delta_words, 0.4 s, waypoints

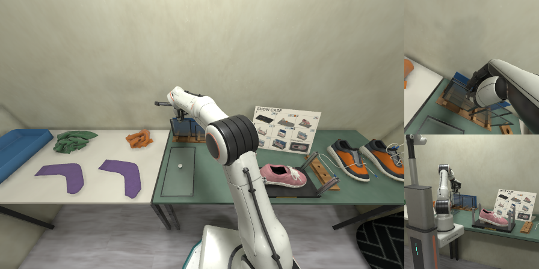R -149 551 740, -8 99 8, 3 -8 100, 0, tips 21 59 176, 34 77 177, 7 76 177, -14 59 80, -31 59 73. Base. Camera 763, 0 68 73, 100 0 0

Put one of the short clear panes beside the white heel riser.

R right 5 up 6 near 4 tipaway 0 open 1t504534484i496483493m500482491r500502499l500500500 B500500500
